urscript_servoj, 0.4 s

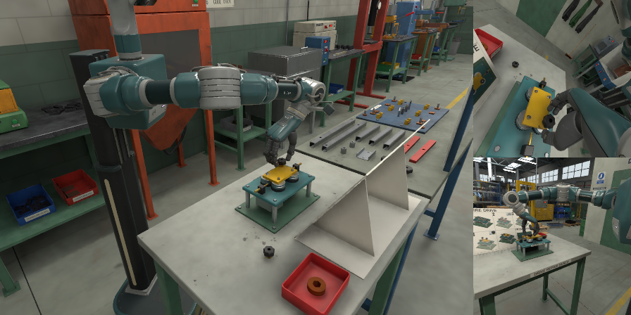R joints 98 11 -108 65 110 -115 -171, 541 -59 141, -1 1 -100, -73 -68 0, 37, tips 15 21 124, 24 72 126, 6 72 125, -10 41 66, -22 39 60. Torso joints 717. Base. Camera 585 -860 566, -20 86 -46, 98 21 -3
servoj([1.7084, 0.1906, -1.8873, 1.1376, 1.9273, -2.0063, -2.9765])
rq_move(157)
set_thumb([0.015, 0.021, 0.124])
set_index([0.024, 0.072, 0.126])
set_middle([0.006, 0.072, 0.125])
set_ring([-0.010, 0.041, 0.066])
set_little([-0.022, 0.039, 0.060])
set_torso([0.717])
set_base([0.000, 0.000, 0.0000])

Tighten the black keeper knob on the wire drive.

servoj([1.7081, 0.1887, -1.8849, 1.1349, 1.9302, -2.0034, -2.9604])
rq_move(182)
set_thumb([0.015, 0.024, 0.124])
set_index([0.024, 0.066, 0.125])
set_middle([0.006, 0.067, 0.125])
set_little([-0.021, 0.039, 0.060])
set_base([0.000, 0.000, -0.0001])
